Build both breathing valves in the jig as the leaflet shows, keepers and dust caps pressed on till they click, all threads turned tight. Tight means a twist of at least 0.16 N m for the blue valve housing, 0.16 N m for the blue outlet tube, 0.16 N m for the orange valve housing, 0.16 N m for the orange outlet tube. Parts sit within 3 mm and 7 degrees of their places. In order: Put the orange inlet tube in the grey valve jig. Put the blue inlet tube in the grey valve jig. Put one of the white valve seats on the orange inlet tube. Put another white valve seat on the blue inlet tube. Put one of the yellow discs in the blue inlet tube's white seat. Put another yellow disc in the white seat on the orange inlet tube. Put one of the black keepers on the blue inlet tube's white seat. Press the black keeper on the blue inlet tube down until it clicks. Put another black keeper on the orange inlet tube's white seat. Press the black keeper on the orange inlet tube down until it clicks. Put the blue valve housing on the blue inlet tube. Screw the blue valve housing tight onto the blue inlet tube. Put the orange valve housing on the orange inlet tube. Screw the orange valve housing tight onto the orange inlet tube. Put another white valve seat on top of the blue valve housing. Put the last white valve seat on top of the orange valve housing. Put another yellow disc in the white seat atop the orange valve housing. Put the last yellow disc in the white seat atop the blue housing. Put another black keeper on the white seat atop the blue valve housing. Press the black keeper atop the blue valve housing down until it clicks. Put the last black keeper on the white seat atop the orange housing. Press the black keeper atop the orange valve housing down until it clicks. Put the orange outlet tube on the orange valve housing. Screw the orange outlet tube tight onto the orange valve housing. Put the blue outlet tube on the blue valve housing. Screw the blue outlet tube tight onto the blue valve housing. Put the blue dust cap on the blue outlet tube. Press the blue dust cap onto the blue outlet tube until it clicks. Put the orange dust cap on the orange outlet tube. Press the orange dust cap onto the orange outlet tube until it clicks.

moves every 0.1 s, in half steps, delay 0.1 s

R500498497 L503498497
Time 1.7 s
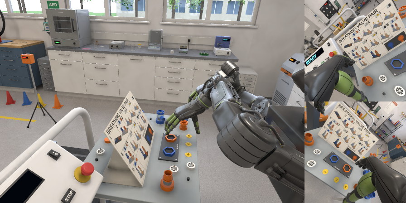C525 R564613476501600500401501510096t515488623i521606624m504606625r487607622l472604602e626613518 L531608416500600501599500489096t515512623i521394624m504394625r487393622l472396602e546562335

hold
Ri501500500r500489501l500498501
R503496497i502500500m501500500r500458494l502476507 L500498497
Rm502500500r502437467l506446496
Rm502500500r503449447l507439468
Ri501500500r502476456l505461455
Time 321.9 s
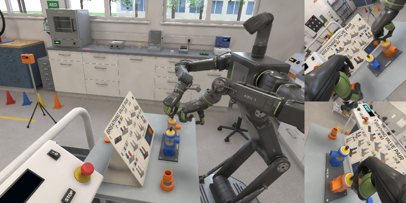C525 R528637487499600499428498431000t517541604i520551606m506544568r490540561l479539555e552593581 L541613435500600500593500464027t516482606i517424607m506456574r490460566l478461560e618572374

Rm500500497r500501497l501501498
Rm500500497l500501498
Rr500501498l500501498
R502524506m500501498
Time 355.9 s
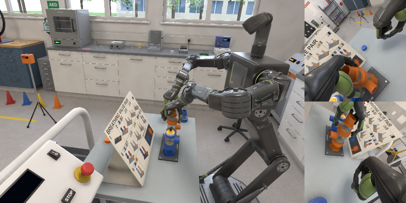C525 R533648535500600500428500431000t518542603i519552606m507544563r490543556l478542551e578591622 L528638487500600500597500474065t515493625i524413626m506413625r490460566l479461559e569574406

Rt501503498i502497498r499501498 L503498500498392501500
Rt500498500i501501500m500501497r500501498l500501498 L503498500498390501500e452514593
Rt500495501i500504501m500501500r500501499l500500499 L504498502498390501500t500494500i500503500m500503500r500500499l500499500e459510598
Rm500500503r500499502l501499502 L504498499497404500500t499500500i500499500m500501500r499500500e469488585
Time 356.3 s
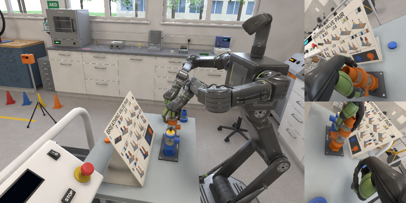C525 R533647535500600500428500431000t518539604i520554606m507546560r490544554l478543549e578591622 L528637488500600501580500560061t515490625i524415626m506415625r490460566l478461559e559578425

Rt500499501i499500501m500499506r500498504l501498504 L504496499497446500500t500493500i500504500m500504500r500500499
Rt502512493i502488493m500498506r500498505l501498505 L503498497499482498500t500499500i500501500m500501500r500500501
Rt504523485i505479485m500499503r500499502l501499503 Lt500491499i499505500m500505499r500500499l501500499
Rt504523483i505480483m500500499r500501499l500501500 L503498497500500500500t500502500i500501500m500500499r500500501l501500501
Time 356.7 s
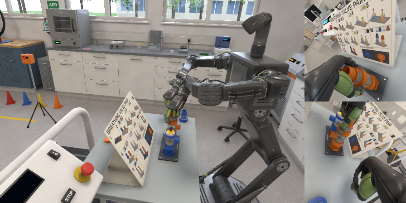C525 R533648535500600500428500431000t518541603i519551605m507544566r490542559l478540554e578591622 L529637487500600500570500572056t515487625i524417626m506417625r490460566l479461559e557576431

Rt503519487i504484487m500500497r500501497l500501498 Lm500499500
Rt502514490i503487490m500500497 Lt500504500i500499500
Rt502510493i503491493m500500497r500501498l500501498 L502498499
Rt501505496i502495496m500501497r500501498l500501498 Lt500496500i500505500m500505500e498490501
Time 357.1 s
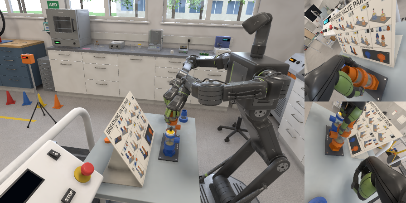C525 R533648535500600500428500431000t518542603i519552606m507544563r490543556l478542551e578591622 L529637488500600500570500572059t515490625i524417626m506416625r490460566l479461560e557576431

Rt500500499i501499499r500501498 Lt500495500i500505500
Rt499496502i500503502m500501498r499501498l500501498 Lt500495500m500505500e500488500
Rt499496502m500500502r500500501l501500501 L502498499t500499500i500501500m500501500
Rt500498501i499502501m500499504r500499503l501499503 L502500499t500491499i500504499m500503499r500500498l500500499
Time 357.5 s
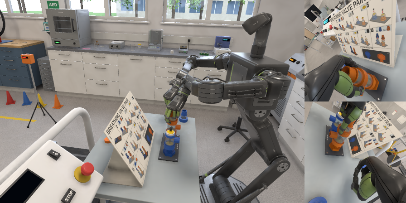C525 R533648535500600500428500431000t517539605i520554607m507545560r490544554l478543549e578591622 L528637487500600500570500572053t515488625i524420626m506420625r490460566l479461560e557573432

Rt502511493i502489493m500499506r500498505l501498504 Lt501483498i499508499m500507499r500500497l500500497
Rt504522484i505480484r500499503 Lt501479497i499510499m500509498
Rt504523482i506480482m500501500r499500500l501500500 Li499510499m500509498r500500497l501500497e500490503
Rt503518487i504484487m500500497r500501497l500501498 L502498499500514500500t502479497i499512499m500511498r500500497l501500498
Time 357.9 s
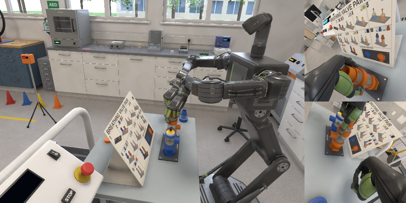C525 R533648535500600500428500431000t518542603i519552605m507544566r490542558l478541553e578591622 L529638487500600500570500572051t515486624i524421625m506421625r490460563l479461557e557573432

Rt502514491i503487491m500500497 L500498497500554500500r500500497l501500498e513476459
Rt502509494i503491494m500500497l500501498 L502500496502592499500r500500497l500500498
Rt501505496i502495496m500501497r500501498l500501498 L502500496502606499500m500510498r500500497l500500498
Rt500500499i501500499r500501498 L500500497502608499500
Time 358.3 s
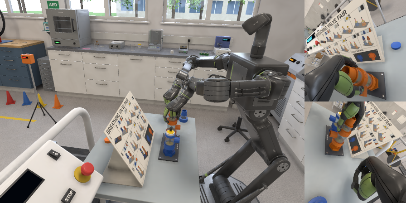C525 R533648535500600500428500431000t518542603i520552606m507545561r490543555l478542550e578592622 L528638487500600500598500522050t515487625i524421626m506422625r490460560l479460554e562568419

Rt499496502i500504502m500501498r500501498l500501498 L502500499502608499500t501478496r500499498l500499498
Rm500500502r500500501l500499501 L502500499502604499500e544488431
Rt500498501i499501501m500499505r500499503l501498503 L502500499502590499500
Rt502511493i502489493m500499506r500498505l501498504 L499500498502578499500i499511498r499499498l500499499
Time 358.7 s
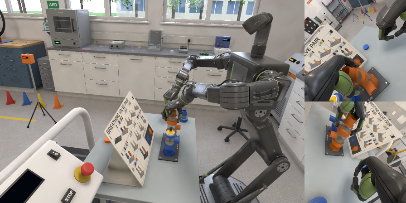C525 R533648535500600500428500431000t517538605i520554607m507545564r490543556l478541551e578591622 L528638487500600499582500442050t516486625i524421626m506422625r490459558l479459552e571566404

Rt504522484i505480484r500499503 L500500497502572499500
Rt504523482i506480482m499500500r499500500l501500500 L500500497502564499500
Rt503518487i504484487m500500497r499501497l500501498 L499500498502556499500r500498499l500499499
Rt502513491i503488491 L497500500500554500500
